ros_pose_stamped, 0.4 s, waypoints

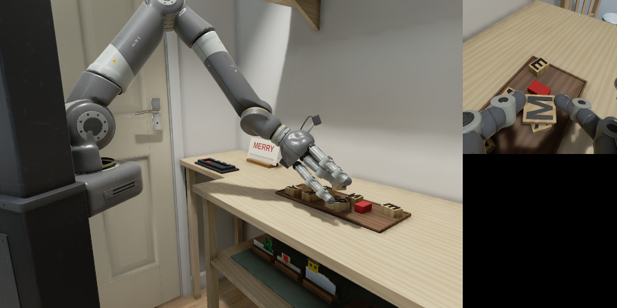R 348 -569 87, -3 -83 -55, -100 3 1, 35, tips 0 -30 176, 30 100 175, 0 28 178, -30 100 175. Base. Camera -418 -599 306, 90 40 -20, 40 -92 -2
pose: {position: {x: 0.3483, y: -0.5694, z: 0.0873}, orientation: {x: 0.617, y: -0.629, z: 0.327, w: 0.343}}
gripper: {position: 0.0346}
thumb: {thumb_x: 0.0000, thumb_y: -0.0298, thumb_z: 0.1755}
index: {index_x: 0.0303, index_y: 0.1000, index_z: 0.1745}
middle: {middle_x: 0.0000, middle_y: 0.0281, middle_z: 0.1777}
ring: {ring_x: -0.0303, ring_y: 0.1000, ring_z: 0.1745}
base: {forward: 0.0000, left: 0.0000, turn_left: 0.000}

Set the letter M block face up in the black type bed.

pose: {position: {x: 0.4070, y: -0.4662, z: 0.0846}, orientation: {x: 0.557, y: -0.639, z: 0.341, w: 0.406}}
gripper: {position: 0.0201}
thumb: {thumb_x: 0.0000, thumb_y: -0.0195, thumb_z: 0.1727}
index: {index_x: 0.0303, index_y: 0.0993, index_z: 0.1749}
middle: {middle_x: 0.0000, middle_y: 0.0120, middle_z: 0.1726}
ring: {ring_x: -0.0303, ring_y: 0.0993, ring_z: 0.1749}
base: {forward: -0.0001, left: 0.0000, turn_left: 0.000}
